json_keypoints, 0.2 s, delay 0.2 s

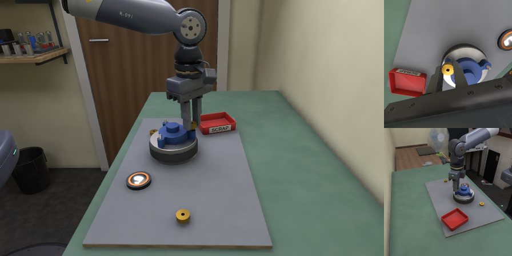R 651 -91 99, 1 0 -100, -88 -47 -1, 23. Camera 496 -613 365, 25 85 -46, 95 -30 -3
{"arm": {"points": [650.2, -90.6, 219.0, 670.4, -80.6, 99.1, 632.2, -101.0, 98.8]}}

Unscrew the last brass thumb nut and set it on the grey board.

{"arm": {"points": [649.9, -90.6, 219.3, 657.7, -76.1, 99.3, 644.6, -105.6, 99.2]}}
